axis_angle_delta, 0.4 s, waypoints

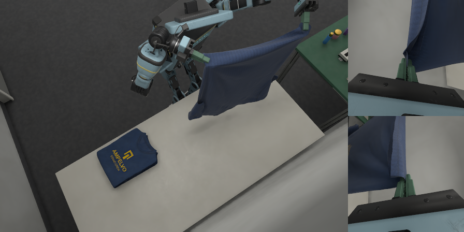R 447 -260 799, 88 41 -24, 23 8 97, 3. L 613 147 796, 67 -68 -31, -23 22 -95, 3. Base. Camera 804 -687 1623, -30 20 -93, 66 75 -5

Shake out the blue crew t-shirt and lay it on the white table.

right position: 0.0 0.0 -0.5; rotation: -0.04 -0.87 -0.49 0.2; gripper: 0.0
left position: 0.0 0.0 -0.5; rotation: 0.15 -0.48 0.86 0.3; gripper: 0.0
